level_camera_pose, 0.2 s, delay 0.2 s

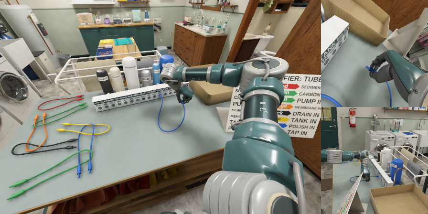R 127 451 532, -5 100 6, 98 4 17, 8, tips 16 35 124, 23 58 125, 6 58 124, -10 43 56, -22 42 51. Base. Head -36 43. Camera 1379, 0 68 73, 100 0 0
R532613383495600506598504517008t500500500i500500500m500500500r500500500l500500500 B500500500 E500500

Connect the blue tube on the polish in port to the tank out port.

R536612389494600506596504527000t501519493i499491497m500492497r500499500
